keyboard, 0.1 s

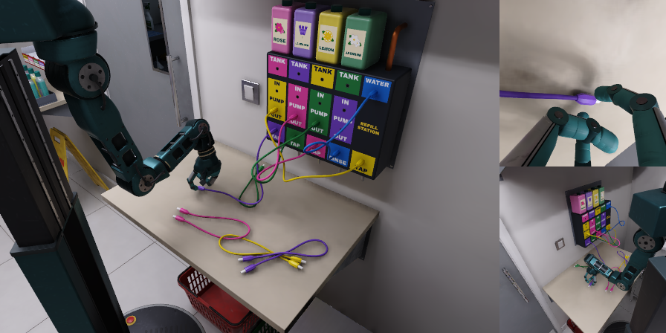R -192 787 1035, -26 95 19, -78 -32 54, 37, tips 0 29 106, 23 13 152, -22 13 152. Base. Camera 1713, -1 56 83, 100 2 0

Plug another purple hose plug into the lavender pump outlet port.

> d1 f3 s1
